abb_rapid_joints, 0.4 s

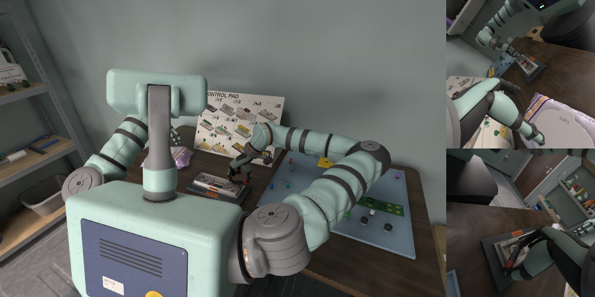R joints 105 63 -74 113 -80 68 121, 469 -52 818, -1 -1 -100, -28 96 -1, 30, tips 13 9 104, 12 65 105, 5 38 52. L joints 141 19 132 77 23 137 -22, 583 306 879, 0 0 -100, 13 99 0, 81, tips 13 10 103, 18 -89 104, 3 -90 105. Torso joints 79. Base. Camera -127 -263 1342, 78 34 -52, 35 -93 -9
T_ROB_R: MoveAbsJ [105.2,63.5,-74.5,113.1,-79.9,67.6,120.9], vmax, fine, tool0;
T_ROB_R: g_MoveTo 30.2;
T_ROB_R: Set_thumb [13.0,8.5,104.5];
T_ROB_R: Set_index [12.4,64.8,105.0];
T_ROB_R: Set_middle [5.1,38.0,52.5];
T_ROB_L: MoveAbsJ [140.7,18.7,132.4,76.9,23.0,136.8,-21.9], vmax, fine, tool0;
T_ROB_L: g_MoveTo 80.6;
T_ROB_L: Set_thumb [12.7,10.3,103.3];
T_ROB_L: Set_index [17.8,-89.0,104.3];
T_ROB_L: Set_middle [3.4,-89.5,105.3];
Set_torso [79.1];
Set_base [0.0,0.0,0.0];

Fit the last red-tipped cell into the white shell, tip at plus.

T_ROB_R: MoveAbsJ [110.8,51.2,-79.6,112.7,-102.4,54.2,170.6], vmax, fine, tool0;
T_ROB_R: g_MoveTo 14.8;
T_ROB_R: Set_thumb [13.8,23.2,102.8];
T_ROB_R: Set_index [13.9,51.1,102.4];
T_ROB_R: Set_middle [5.1,37.5,53.1];
T_ROB_L: MoveAbsJ [140.8,18.7,132.4,76.9,23.0,136.8,-21.9], vmax, fine, tool0;
Set_base [-0.1,0.0,0.0];
